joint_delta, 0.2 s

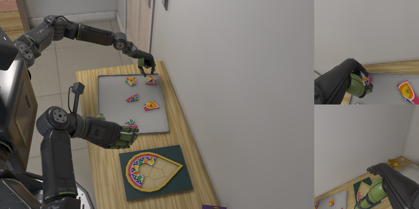R joints 105 48 -69 143 -112 91 -39, 387 -73 449, 33 65 -68, 87 -50 -6, 96, tips 15 -12 123, 21 106 124, 4 106 125, -13 107 122, -28 104 102. L joints 36 70 -52 73 82 -29 33, 541 499 95, 20 -38 -90, -88 -47 0, 14, tips 15 -27 124, 16 -68 126, 6 -44 74, -10 -40 66, -21 -39 59. Torso joints 394. Base. Camera 390 -673 1264, 12 63 -77, 99 -9 8

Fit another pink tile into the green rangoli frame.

R500501501501501500500500 L494446545355667480256501t500500500i500500500r500500500l500500499 B500500500
